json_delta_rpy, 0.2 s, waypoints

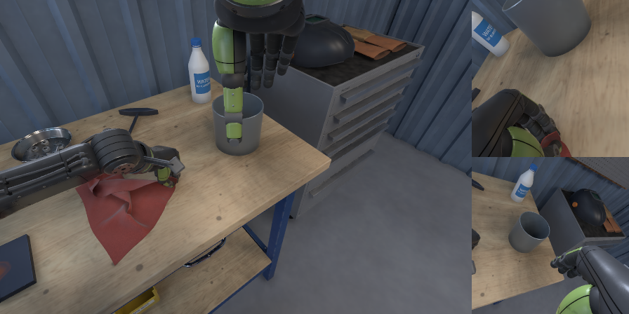R 359 44 347, 0 0 -100, 100 0 0, 96, tips 15 -12 123, 21 106 124, 4 106 125, -13 107 122, -28 104 102. L 497 235 17, 1 -1 -100, -99 13 -1, 0, tips 17 -41 121, 20 -56 123, 4 -47 123, -12 -51 122, -27 -53 109. Camera 104 14 502, 72 10 -69, 14 -99 0

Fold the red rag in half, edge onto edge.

{"right": {"position": {"x": 0.1, "y": -0.1, "z": 0.0}}, "left": {"thumb": {"thumb_x": 4.1, "thumb_y": -31.6, "thumb_z": -18.4}, "index": {"index_x": -0.7, "index_y": 17.4, "index_z": -8.2}, "middle": {"middle_x": 0.9, "middle_y": 9.5, "middle_z": -4.9}, "ring": {"ring_x": 0.0, "ring_y": -0.8, "ring_z": 0.1}, "little": {"little_x": 0.1, "little_y": 0.4, "little_z": -0.3}}}
